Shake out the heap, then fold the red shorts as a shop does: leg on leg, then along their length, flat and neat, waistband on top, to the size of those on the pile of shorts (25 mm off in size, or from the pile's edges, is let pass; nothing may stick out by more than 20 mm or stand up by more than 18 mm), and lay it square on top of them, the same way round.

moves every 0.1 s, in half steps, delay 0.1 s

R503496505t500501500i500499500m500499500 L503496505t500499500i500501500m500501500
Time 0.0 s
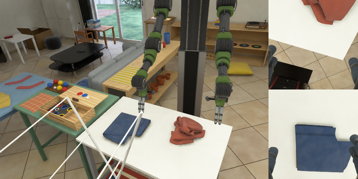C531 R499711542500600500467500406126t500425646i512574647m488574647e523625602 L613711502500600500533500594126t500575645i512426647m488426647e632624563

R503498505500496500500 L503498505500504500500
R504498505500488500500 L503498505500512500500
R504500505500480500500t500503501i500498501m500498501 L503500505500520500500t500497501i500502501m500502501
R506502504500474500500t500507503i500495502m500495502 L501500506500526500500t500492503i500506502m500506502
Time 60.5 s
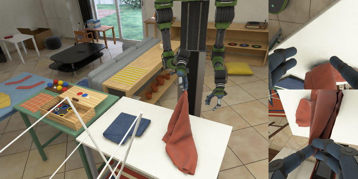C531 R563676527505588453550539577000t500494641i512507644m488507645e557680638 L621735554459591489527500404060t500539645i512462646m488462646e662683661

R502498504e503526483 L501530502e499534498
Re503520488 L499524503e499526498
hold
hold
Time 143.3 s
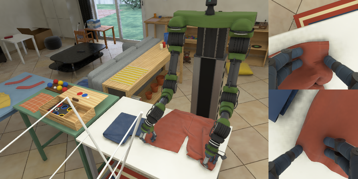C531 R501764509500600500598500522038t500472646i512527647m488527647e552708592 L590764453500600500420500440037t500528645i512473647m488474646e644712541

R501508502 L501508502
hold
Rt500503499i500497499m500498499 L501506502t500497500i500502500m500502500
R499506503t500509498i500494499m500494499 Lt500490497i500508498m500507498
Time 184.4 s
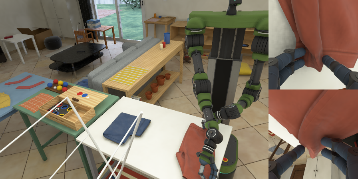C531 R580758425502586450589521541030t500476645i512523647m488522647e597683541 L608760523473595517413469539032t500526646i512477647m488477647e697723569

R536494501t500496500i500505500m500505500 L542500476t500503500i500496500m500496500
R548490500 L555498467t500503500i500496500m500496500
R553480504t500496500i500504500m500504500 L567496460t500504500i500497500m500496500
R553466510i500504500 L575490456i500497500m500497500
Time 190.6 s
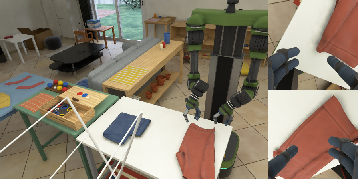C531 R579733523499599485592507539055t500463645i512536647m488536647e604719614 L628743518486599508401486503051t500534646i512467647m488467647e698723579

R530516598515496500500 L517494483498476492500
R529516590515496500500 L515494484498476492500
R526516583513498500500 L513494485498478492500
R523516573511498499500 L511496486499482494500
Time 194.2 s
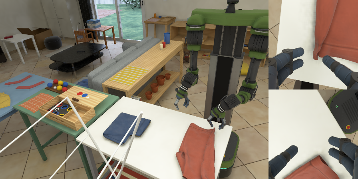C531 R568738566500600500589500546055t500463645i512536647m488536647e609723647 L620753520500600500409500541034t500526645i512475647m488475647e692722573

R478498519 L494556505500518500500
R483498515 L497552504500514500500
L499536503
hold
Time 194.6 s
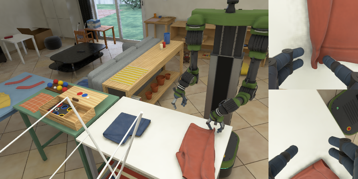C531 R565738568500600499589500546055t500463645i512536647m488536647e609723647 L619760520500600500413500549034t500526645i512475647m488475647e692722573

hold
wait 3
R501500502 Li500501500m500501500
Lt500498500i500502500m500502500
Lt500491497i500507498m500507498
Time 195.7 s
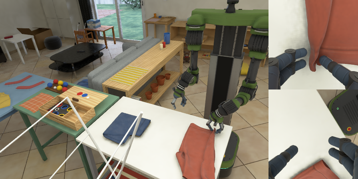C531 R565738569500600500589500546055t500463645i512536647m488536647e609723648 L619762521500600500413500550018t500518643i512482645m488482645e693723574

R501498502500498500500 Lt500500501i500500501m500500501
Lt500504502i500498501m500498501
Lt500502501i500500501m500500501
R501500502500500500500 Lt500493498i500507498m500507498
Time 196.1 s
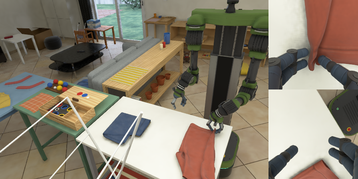C531 R565738569500600500588500547055t500463645i512536647m488536647e610723648 L619762521500600500413500549020t500519644i512482646m488482646e693723574

Lt500485495i500512496m500512496
Lt500503502i500499501m500499501
Lt500503502i500499501m500499501
Lt500496499i500504499m500505499
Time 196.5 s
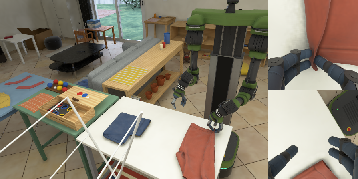C531 R565738569500600500589500547055t500463645i512536647m488536647e610723648 L619762520500600500413500549011t500515644i512487646m488487646e693723574

Lt500483492i500514495m500514495
Lt500479489i500517493m500517493
Lt500480489i500517492m500516492
Lm500516492
Lt500481489i500517492
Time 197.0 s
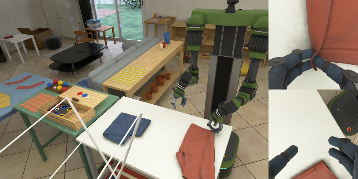C531 R565738569500600500589500546055t500463645i512536647m488536647e610723648 L619762520500600500413500549000t500507641i512492644m488494643e693723574

Lt500481489
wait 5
L501494502502500504500
L500488500503500507500
L500480500508500512500
L498474501509500515500
L495470503510500517500
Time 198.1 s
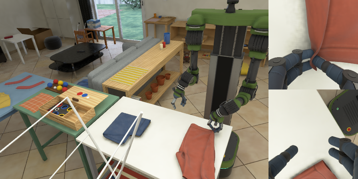C531 R565738569500600500589500546055t500463645i512536647m488536647e610723648 L619760520496600502413496549000t500507641i512492644m488494643e693723573

L491464504512500521500
L486460509513500523500
L482456508515498524500
L476454511515500524500
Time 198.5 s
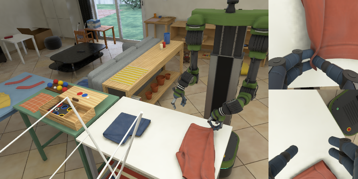C531 R565738569500600500589500546055t500463645i512536647m488536647e610723648 L617754521484598510415481548000t500507641i512493644m488494643e693723573

L471454514515500524500
R501498502 L464452517513500523500
L455452521512500521500
L446454527511500519500
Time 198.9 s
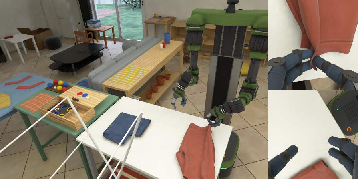C531 R565738569500600500589500546055t500463645i512536647m488536647e610723648 L612748523474595516417469546000t500507641i512493644m488494643e693722572

L439456531511500519500
L439460531510500517500
L441462530509500515500
L448468526508500512500
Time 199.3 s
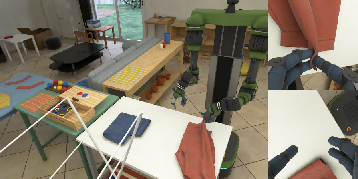C531 R565738569500600500589500546055t500463645i512536647m488536647e610723648 L602741528464591522421458544000t500507641i512493644m488494643e690722570

L457474522507500510500i500517492
L472482515
hold
hold
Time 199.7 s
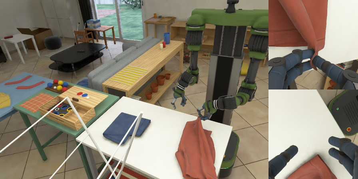C531 R565738569500600500589500546055t500463645i512536647m488536647e610723648 L596737531461589525422454543000t500507641i512493644m488494643e689722569

hold
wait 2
L509506496502500504500
L518512492503500507500
L529520486506500513500
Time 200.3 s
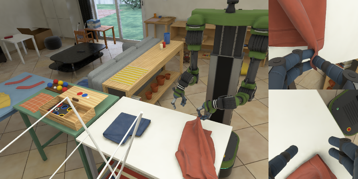C531 R565738569500600500589500546055t500463645i512536647m488536647e610723648 L596737531460588525423453543000t500507641i512493644m488494643e688722569

L536526483509500514500
L542534481510500517500
L545538479511500519500
L545546479511500519500
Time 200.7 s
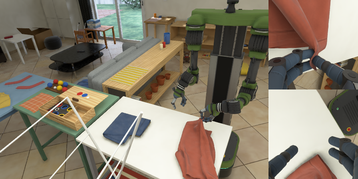C531 R565738569500600500589500546055t500463645i512536647m488536647e610723648 L600741528454584529426446541000t500507641i512493644m488494643e692722571

L543548480511500519500
L540552481511500519500
L536554483511500519500
L533554485511500519500
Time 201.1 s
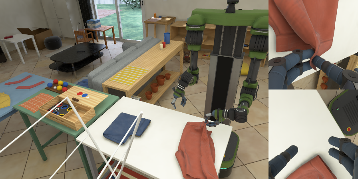C531 R565738569500600500589500546055t500463645i512536647m488536647e610723648 L608749525445576535433435536000t500507641i512493644m488495643e695723573

L529552486510500517500
L524546491509500514500
L519540493507500510500
L512526497505500506500
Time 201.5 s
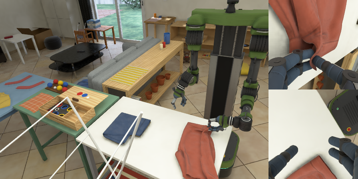C531 R565738569500600500589500546055t500463645i512536647m488536647e610723648 L612757523439569539439428532000t500507641i512493644m488495643e695723572

L506514499
hold
hold
hold
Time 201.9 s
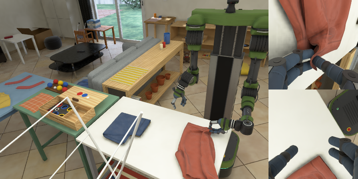C531 R565738569500600500589500546055t500463645i512536647m488536647e610723648 L613760522437567540441426531000t500507641i512493644m488495643e695723572

hold
Lt500490494i500509496m500507496
Lt500507501i500493501m500492501
Lt500519504i500482503m500481503
Lt500521505i500480503m500479504
Li500486502m500485502
Lt500506501m500494501
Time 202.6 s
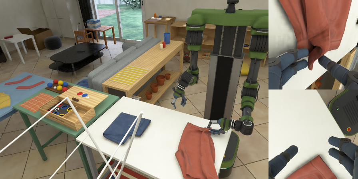C531 R565738569500600500589500546055t500463645i512536647m488536647e610723648 L613760522437567540441426531025t500522645i512480646m488480646e695723572

Li500498500
L504498500
L521494488
L540490477
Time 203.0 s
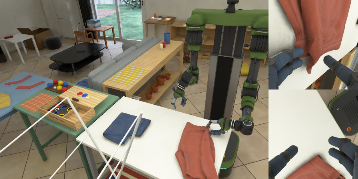C531 R565738569500600500589500546055t500463645i512536647m488536647e610723648 L613760522437567540441426531037t500527646i512474647m488474647e695723571

L550484470498498496500
L550478470497496493500
L539472475496492482500
L528466480494488472500
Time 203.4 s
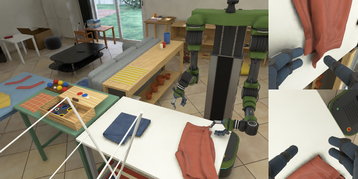C531 R565738569500600500589500546055t500463645i512536647m488536647e610723648 L620757518438568538439427531037t500527646i512474647m488474647e696722571

L520462486492484464500
L513460490491480458500
L507458492490478456500
L503458496490478456500
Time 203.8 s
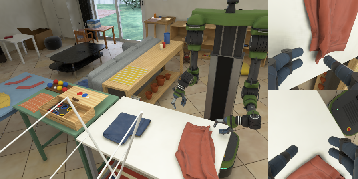C531 R565738569500600500589500546055t500463645i512536647m488536647e610723648 L623753515447579532426439529037t500527646i512474647m488474647e696723573

L499460498487476458500
L498464501485474458500
L498468501483474459500
L496470502483474459500
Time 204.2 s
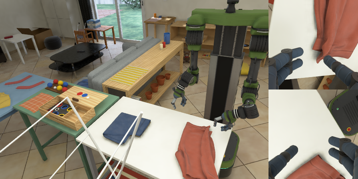C531 R565738569500600500589500546055t500463645i512536647m488536647e610723648 L624747514467592520409463521037t500528646i512474647m488474647e696723574

L496472502482476462500
L496476502484476466500
L496480502485478467500
L496482502486480471500
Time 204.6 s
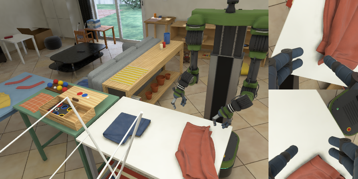C531 R565738569500600500589500546055t500463645i512536647m488536647e610723648 L623743514482598509403481512037t500528646i512474647m488474647e695723574

L497486504488484475500
L499488503490486478500
L499492503493490486500
hold
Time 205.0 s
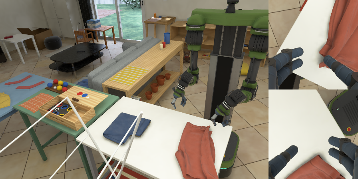C531 R565738569500600500589500546055t500463645i512536647m488536647e610723648 L623741514498600501400498502037t500528646i512474647m488474647e692722573

L501498502
hold
hold
hold
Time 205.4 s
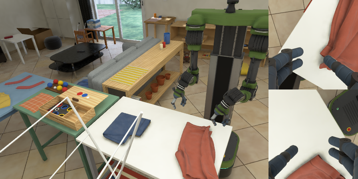C531 R565738569500600500589500546055t500463645i512536647m488536647e610723648 L623741514500600500400500501037t500528646i512474647m488474647e692722573

R503498501 L503498501 B500499500
R506500499 L506498499 B500498500
R510500498 L510498498 B500496500
R514500496 L512498497 B501494500
R515498495 L515498495 B501493500
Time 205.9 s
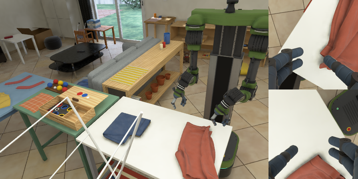C531 R565738569500600500589500546055t500463645i512536647m488536647e609723648 L623741514500600500400500501037t500528646i512474647m488474647e692722573

R518498492 L518500492 B501492500
R522498490 L524500489 B501490500
R528498489 L528500489 B501488500
R530500488 L530498488 B501487500
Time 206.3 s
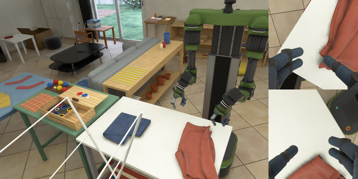C531 R564738569500600500589500546055t500463645i512536647m488536647e604723650 L623741514500600500400500501037t500528646i512474647m488474647e688723575

R532500487 L532498487 B502487501
R535500486 L533498487 B502486501
R536500483 L536500483 B502485500
R538500482 L538500482 B501484500
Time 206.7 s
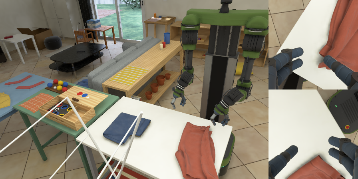C531 R564738569500600500588500547055t500463645i512536647m488536647e599723651 L622741514500600500400500500037t500528646i512474647m488474647e685723578

R541498483 L541498483 B502484500
R543498482 L541498483 B502483500
R543498482 L543498482 B502483500
R542500481 L542500481 B502483501
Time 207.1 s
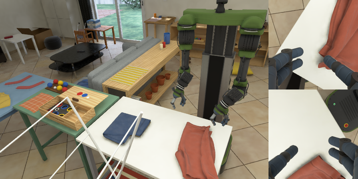C531 R564738569500600500588500547055t500463645i512536647m488536647e590723653 L622741514500600500400500500037t500528646i512474647m488474647e679723582

R543500482 L542498481 B502483501
R543498482 L543498480 B502483500
R543498482 L543498482 B501483500
R539498484 L541498483 B501484500
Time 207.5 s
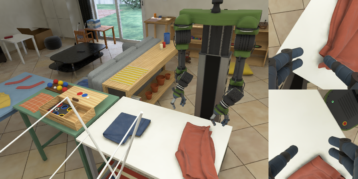C531 R564738569500600500588500547055t500463645i512536647m488536647e585723653 L622741514500600500400500500037t500528646i512474647m488474647e674723584

R539500484 L539500484 B501485500
R537500485 L537500485 B502486500
R534500484 L534500484 B502487500
R531498486 L531498486 B502488500
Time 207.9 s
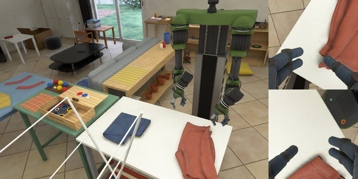C531 R564738569500600500588500547055t500463645i512536647m488536647e579723654 L623741514500600500400500500037t500528646i512474647m488474647e669723587

R527498487 L528498489 B501489500
R526498490 L526498490 B501490501
R523498493 L523498492 B501492500
R519498493 L519500493 B501493500
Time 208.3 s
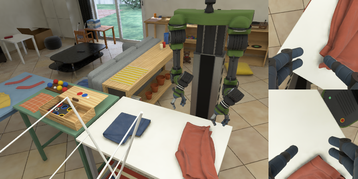C531 R564738569500600500588500547055t500463645i512536647m488536647e574723653 L623741514500600500400500500037t500528646i512474647m488474647e665723588

R515500495 L515500495 B500495500
R511500495 L512500497 B500497500
B500498500
hold
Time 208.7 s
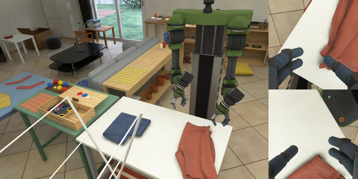C531 R564738569500600500588500547055t500463645i512536647m488536647e573723653 L623741514500600500400500500037t500528646i512474647m488474647e664723588

hold
hold
R500500496499496498500t500508500i500491500m500491500 L499502507500502500500t500503500i500497500m500497500
R501502488496494497500t500512500i500488500m500488500 L495508513500506500500
R503504479496490495500t500512500i500487500m500488500 L491512519500510500500t500502500
